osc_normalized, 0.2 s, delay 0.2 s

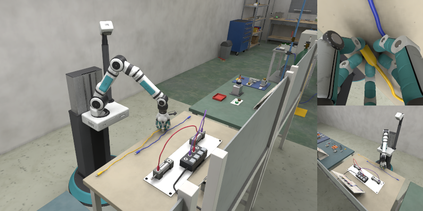R 485 265 19, 0 9 -100, 3 -100 -9, 30, tips 0 -26 146, 20 -7 147, 12 17 146, -13 18 146, -20 -7 147. Base. Camera 1399 -951 1009, -55 69 -46, 77 64 3

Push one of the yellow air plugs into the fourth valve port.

[0.005, -0.005, 0.000, 0.014, -0.008, 0.000, 0.67, 0.000, 0.000, 0.000, -0.018, 0.005, 0.001, -0.014, -0.019, 0.002, -0.019, 0.018, 0.003, 0.018, 0.007, 0.001, 0.000, 0.000, 0.000]
